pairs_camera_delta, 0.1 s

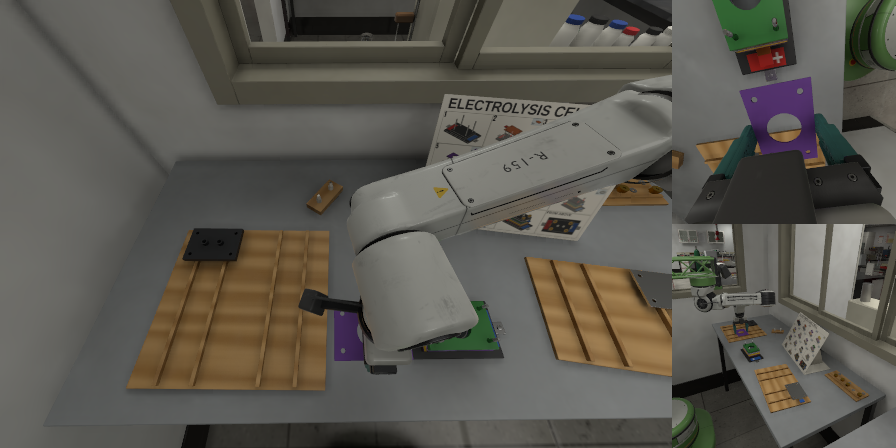R 59 173 372, 0 52 85, 1 85 -52, 83. Base. Camera 528, 0 -52 -85

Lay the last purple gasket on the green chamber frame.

position x=+53 y=-4 z=+3 rotation rx=+0.0 ry=+0.0 rz=+0.1 grip=-10 | base forward=+0 left=+0 turn_left=+0.0
